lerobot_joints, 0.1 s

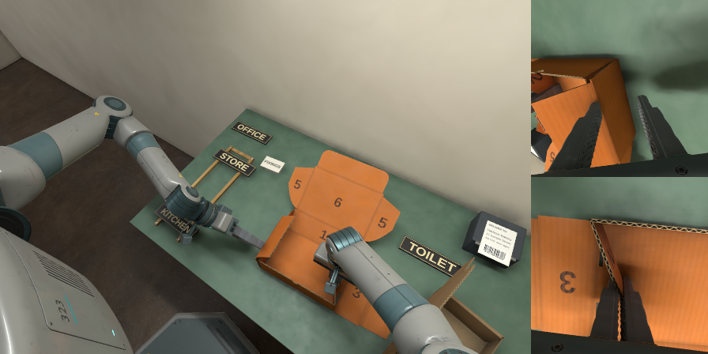R joints 80 37 -116 98 75 -60 56, 565 -227 15, 0 -1 -100, -18 98 -1, 4. L joints 64 38 -107 126 20 -49 124, 472 13 71, 35 -54 -77, -10 79 -60, 48. Torso joints 814. Base. Camera 287 -339 946, 35 46 -81, 71 -70 -9
{"right_j1.pos": 79.5, "right_j2.pos": 37.4, "right_j3.pos": -115.7, "right_j4.pos": 98.2, "right_j5.pos": 75.1, "right_j6.pos": -60.4, "right_j7.pos": 56.3, "right_grip.pos": 3, "left_j1.pos": 63.5, "left_j2.pos": 37.8, "left_j3.pos": -107.0, "left_j4.pos": 126.2, "left_j5.pos": 20.0, "left_j6.pos": -49.5, "left_j7.pos": 124.1, "left_grip.pos": 38, "t1.pos": 814.2, "forward.pos": 0.0, "left.pos": 0.0, "turn_left.pos": 0.0}

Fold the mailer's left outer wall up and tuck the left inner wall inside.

{"right_j1.pos": 78.8, "right_j2.pos": 37.1, "right_j3.pos": -115.9, "right_j4.pos": 97.9, "right_j5.pos": 74.4, "right_j6.pos": -59.8, "right_j7.pos": 56.9, "right_grip.pos": 0, "left_j1.pos": 61.5, "left_j2.pos": 39.7, "left_j3.pos": -105.9, "left_j4.pos": 126.0, "left_j5.pos": 16.9, "left_j6.pos": -45.6, "left_j7.pos": 124.5, "left_grip.pos": 35, "t1.pos": 813.5, "forward.pos": -0.1, "left.pos": -0.2, "turn_left.pos": 0.0}
